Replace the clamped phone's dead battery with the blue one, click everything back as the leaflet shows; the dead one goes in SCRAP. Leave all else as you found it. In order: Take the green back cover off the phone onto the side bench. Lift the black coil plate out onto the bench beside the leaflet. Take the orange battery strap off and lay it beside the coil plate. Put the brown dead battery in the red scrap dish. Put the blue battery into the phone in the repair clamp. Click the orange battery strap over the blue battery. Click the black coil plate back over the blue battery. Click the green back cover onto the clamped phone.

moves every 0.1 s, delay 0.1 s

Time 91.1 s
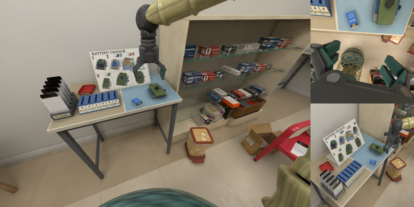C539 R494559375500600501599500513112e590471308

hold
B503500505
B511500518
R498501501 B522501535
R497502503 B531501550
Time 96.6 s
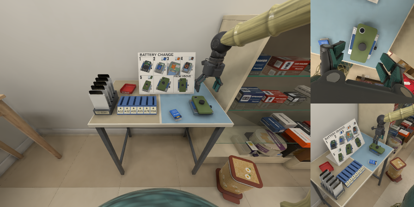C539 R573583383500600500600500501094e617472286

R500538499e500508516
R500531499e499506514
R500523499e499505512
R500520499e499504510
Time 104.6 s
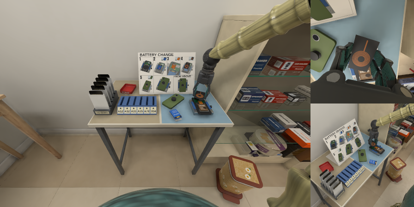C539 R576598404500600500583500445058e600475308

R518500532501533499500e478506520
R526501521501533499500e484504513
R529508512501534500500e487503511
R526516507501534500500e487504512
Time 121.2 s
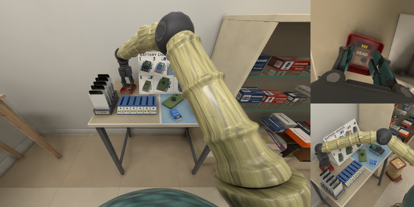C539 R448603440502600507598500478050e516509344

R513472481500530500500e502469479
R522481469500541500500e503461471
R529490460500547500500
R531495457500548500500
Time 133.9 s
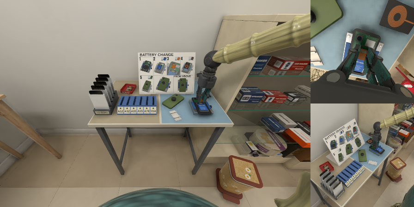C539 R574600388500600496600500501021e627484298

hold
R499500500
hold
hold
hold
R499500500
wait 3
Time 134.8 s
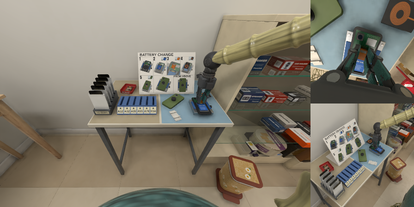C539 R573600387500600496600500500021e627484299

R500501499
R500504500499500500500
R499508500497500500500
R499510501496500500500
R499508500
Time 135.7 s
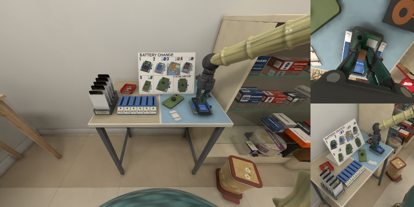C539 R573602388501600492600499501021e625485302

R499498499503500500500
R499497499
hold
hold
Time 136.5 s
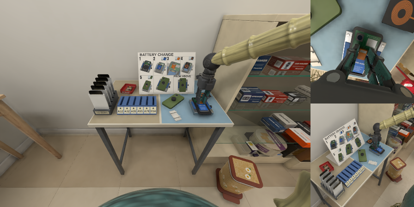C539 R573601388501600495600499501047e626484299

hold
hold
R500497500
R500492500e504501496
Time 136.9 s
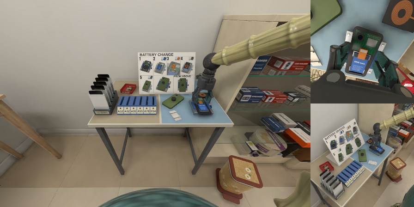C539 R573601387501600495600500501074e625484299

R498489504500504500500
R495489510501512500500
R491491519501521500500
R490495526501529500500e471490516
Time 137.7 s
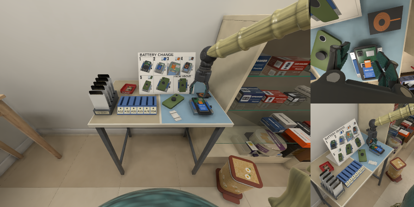C539 R573596404499600497582499443074e611480308

R534502526502533499500
R533507523501534499500
R527512518501534499500
R519518512501533498500e482502514
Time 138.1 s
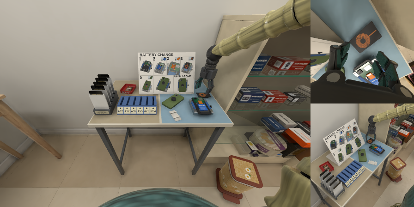C539 R587598415498600499544500410074e605481314

R510518506501530498500
R504514503501525499500
R501508501501517499500
hold
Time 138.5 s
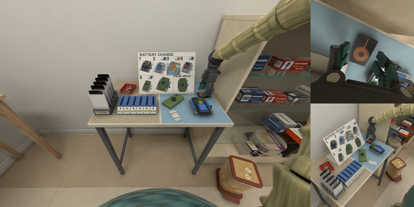C539 R591605418500600500504500400074e597481318

hold
hold
R499507499500500500500
R499513499
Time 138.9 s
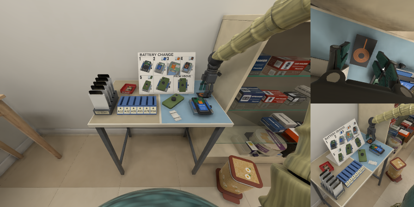C539 R591606418500600501501501400074e597481318

R500513500
R500507500
R499502499
R499500499
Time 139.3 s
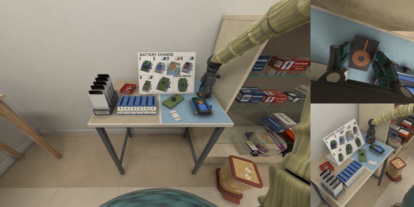C539 R591610418500600500500500400074e596482320

hold
hold
R500500500500500500471
hold
hold
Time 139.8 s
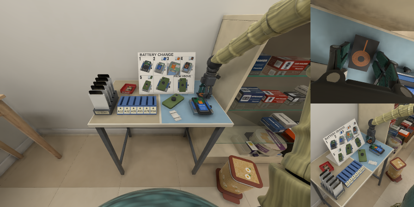C539 R591610418500600500500500400068e597482320

hold
hold
hold
R499497500
R499492500e503498496
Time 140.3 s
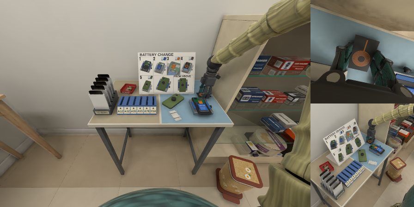C539 R591610418500600500500500400058e596482320

R499485499500496500500
R498479498500488500500
R493475495500478500500
R485476490500471500500e516494483
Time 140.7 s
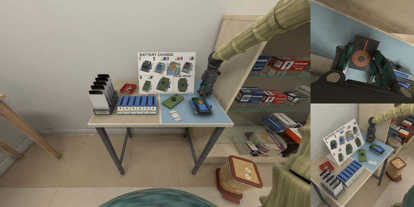C539 R590602417500600501518501402058e600480315

R480481484500468500500e518495482
R478491478500466500500e518497483
R479497470499466500500e520497481
R482500461499466500500e524497476
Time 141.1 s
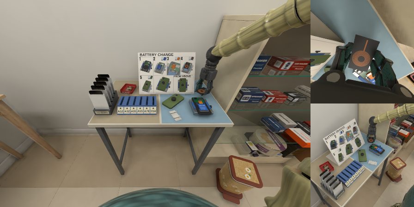C539 R581597407500600501563500422058e608478307

R485500455499467500500e527497472
R487499454499467500500e528499471
R489500458499467500500e528503474
R490502464499466500500e528507480
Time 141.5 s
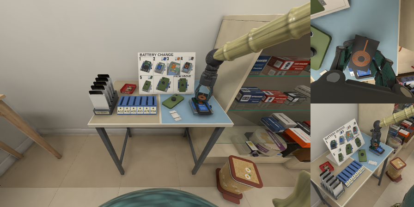C539 R576597389501600501593500463058e619477295

R493504473499469500500e525510487
R496506484499475500500
R497505492499484501500
R498503497499493500500
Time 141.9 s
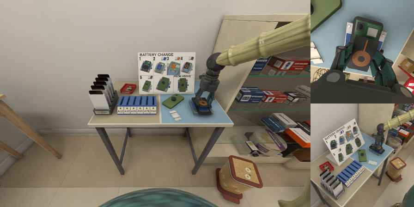C539 R573599380500600500600500499058e628481291

R500501499500498500500
hold
hold
hold
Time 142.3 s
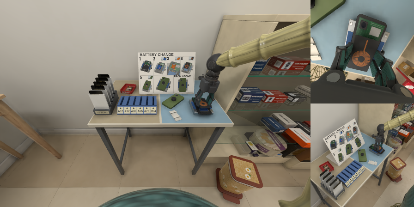C539 R573599380500600500600500501058e628481291

R499502500
R500505500500501500500
R500507500
R500507500
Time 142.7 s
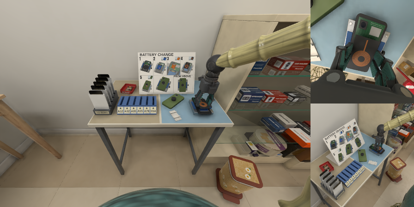C539 R574601380500600500600500500058e628482292

R499508500
R499509500
R500509500
R500510500
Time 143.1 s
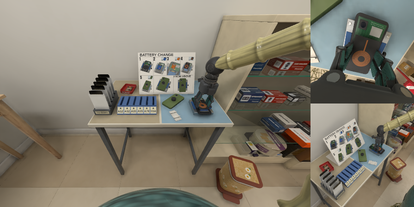C539 R574603381500600501600500500058e627482294

hold
hold
R500503500e502502501
R500498500e502501499
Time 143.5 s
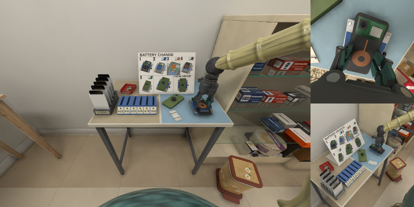C539 R574603380500600501600500500058e628482293

R500497500e501500499
hold
hold
R500497500500500499535
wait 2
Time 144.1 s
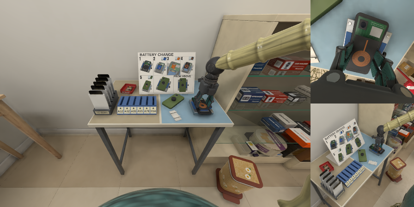C539 R574603380500600501600500500062e628482293

hold
hold
hold
R499496499
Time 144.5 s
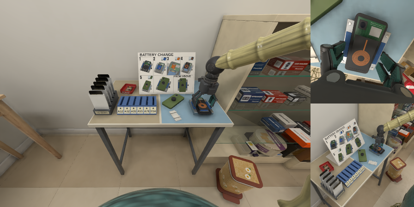C539 R574602380501600501600499500094e627482293

R499491499
R495488502500502500500
R488489506500506500500
R479493511500511500500e480493512
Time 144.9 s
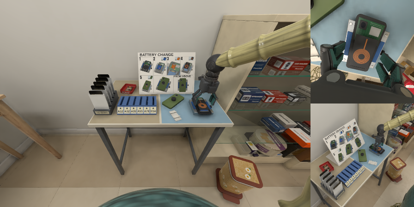C539 R572599381501600501600499498094e625480293

R469496515500514500500
R464498518500516500500
R462499520500517500500
R461500520501517501500e462494523
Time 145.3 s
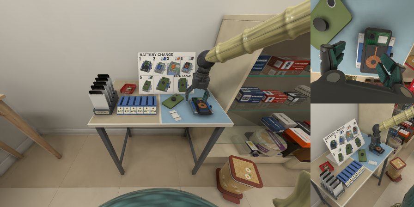C539 R559597387501600500597499476094e609475302

R461500520501516501500e463496522
R462500519501516500500e462496520
R464500518500516500500e461497518
R468503516500516501500e464498516
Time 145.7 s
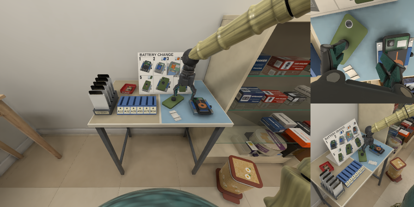C539 R542598396501600500588499453094e592473311

R476507513501517501500e469499513
R484511508501515500500e476500510
R492511504501512500500
R497508501501508500500
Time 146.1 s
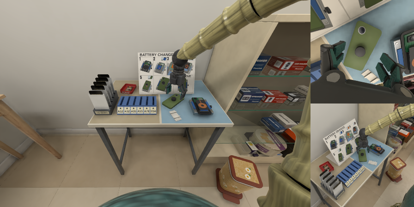C539 R533601401501600500575499434094e581473316

hold
R500500500500501501500
hold
R500500500500500500500
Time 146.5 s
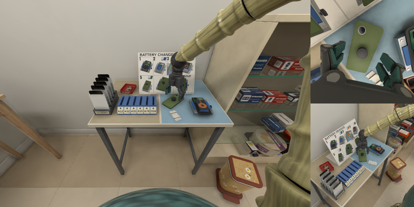C539 R533602401500600501571500430094e580473316

R499503499
R499509499
R500515500
R500518501
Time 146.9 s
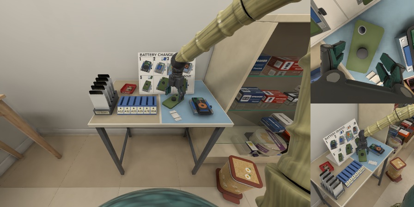C539 R533605401500600501571500430094e579474318

R500516500
R500512499
R500507500
R500502500
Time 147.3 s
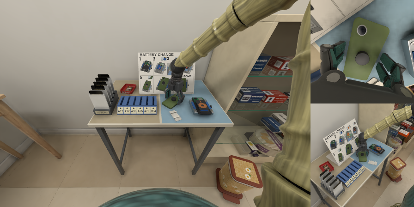C539 R533611401500600501571500430094e577476320

hold
hold
hold
R500500500500500500472
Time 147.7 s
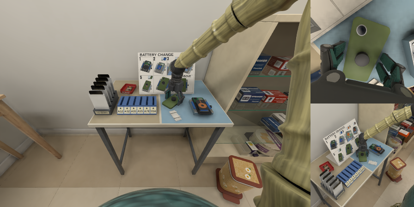C539 R533612401500600501571500430094e577476320

hold
hold
hold
R499499500
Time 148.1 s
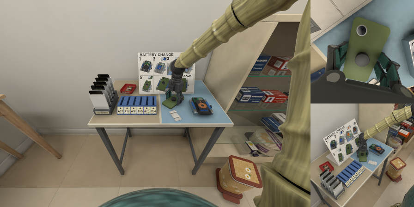C539 R533612401500600501571500430079e577476320

R499495500
R500489500500499500500e507498496
R502483499500496500500
R506479497500492500500
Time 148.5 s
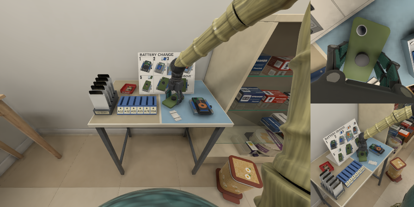C539 R533609401500600501572500431079e580475318

R514477493500487500500
R524477489499484500500
R534484485499484500500e542500479
R539492483500484500500e545502478
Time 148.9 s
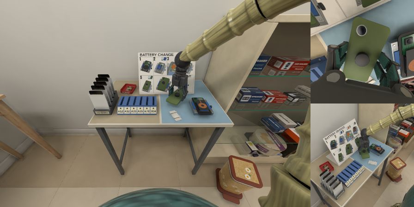C539 R541599398500600501585500447079e593474310

R541497481500483500500e544504478
R541499481499483499500e542506478
R540500482500484499500e541508478
R538501483500484499500e539509478
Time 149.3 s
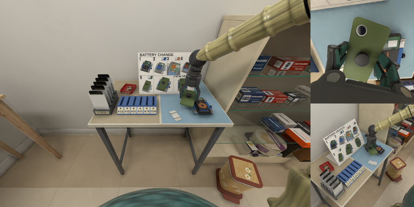C539 R558598390500600501595501469079e613476300

R533501485500483499500e535511481
R526502488500483499500
R518505492499486499500
R510506496499490499500
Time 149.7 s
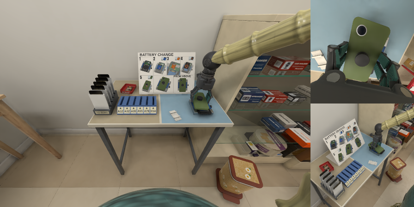C539 R572598384500600502600500494079e626481293

R504504498500495500500
R500501499500498500500
hold
hold
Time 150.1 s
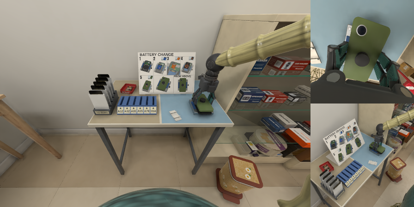C539 R573600383500600501600500501079e627482294

R499503501
R500507500
R500508500
R499507500
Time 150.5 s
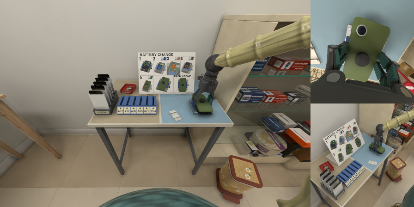C539 R573602383500600501600500501079e627482295

R499508500
R500509499
R500509500e502503504
R500510500e501504505
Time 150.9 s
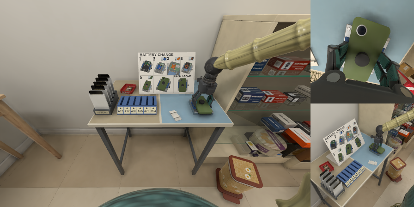C539 R573604384500600501600500501079e627483296

Re500503504
hold
R500503500
R500498500
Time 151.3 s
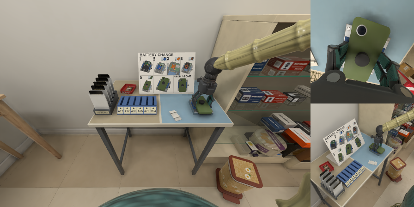C539 R573604384500600501600500501079e627483296

R500497500
hold
hold
R499497500500500500514
hold
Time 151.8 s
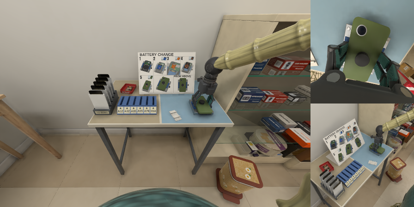C539 R573604383500600501600500501079e627482295

hold
hold
R500497500
R500490500
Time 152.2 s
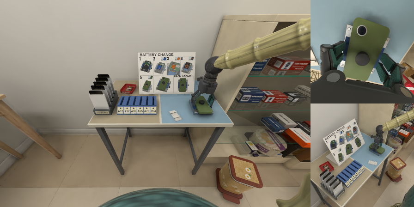C539 R573603383500600501600500501094e627482295

R500481499e503497491
R499472498e504495486
R499465496e503493482
R499460492e503491477
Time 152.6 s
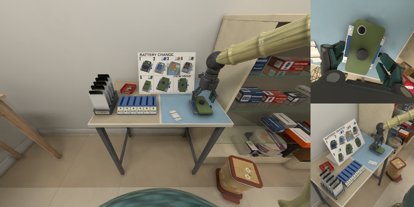C539 R573594383500600501600500501094e628480289

R499462489e503492477
R500469488e503493480
R500481491e502496486
R500492496
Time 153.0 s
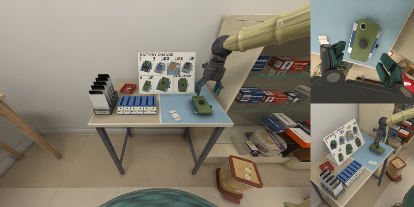C539 R573579378500600502600500501094e629477280

hold
hold
hold
hold
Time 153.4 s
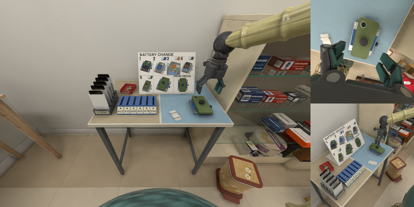C539 R574578378500600501600500501094e629477280

hold
hold
hold
hold
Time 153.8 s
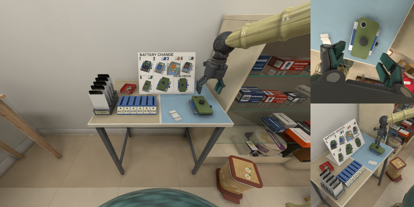C539 R574578378500600501600500501094e629477280

hold
hold
